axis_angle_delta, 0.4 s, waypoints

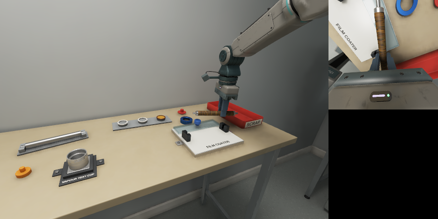R 569 -179 85, 0 0 -100, 77 -64 0, 19. Base. Camera 295 404 339, 68 -63 -38, -67 -74 2

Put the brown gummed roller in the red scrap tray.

position: 0.4 -9.0 0.1; rotation: -0.01 -0.01 -1.00 26.5; gripper: 0.0
